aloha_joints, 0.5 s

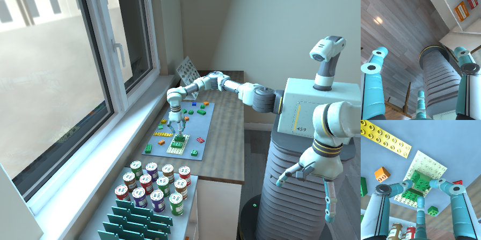R joints 92 128 -97 98 -123 102 17, 65 -685 81, 0 2 -100, -19 98 2, 41, tips 0 -28 147, 25 15 147, -25 14 147. L joints 118 6 -99 72 -100 115 -63, 511 -16 320, 0 0 -100, 0 -100 0, 142, tips 0 82 147, 71 -41 147, -71 -41 147. Torso joints 313. Base. Camera 1050 -119 841, -75 -42 -51, -45 89 -7
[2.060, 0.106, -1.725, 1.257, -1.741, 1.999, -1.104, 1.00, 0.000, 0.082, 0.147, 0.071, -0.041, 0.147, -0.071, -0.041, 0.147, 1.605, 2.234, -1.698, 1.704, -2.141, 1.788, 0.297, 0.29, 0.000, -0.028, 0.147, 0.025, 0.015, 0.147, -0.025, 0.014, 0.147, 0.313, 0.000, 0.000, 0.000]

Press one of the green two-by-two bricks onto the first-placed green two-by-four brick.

[2.060, 0.106, -1.725, 1.257, -1.741, 1.999, -1.104, 1.00, 0.000, 0.082, 0.147, 0.071, -0.041, 0.147, -0.071, -0.041, 0.147, 1.600, 2.245, -1.692, 1.738, -2.160, 1.782, 0.325, 0.16, 0.000, -0.018, 0.147, 0.016, 0.010, 0.147, -0.018, 0.010, 0.147, 0.313, 0.000, 0.000, 0.000]
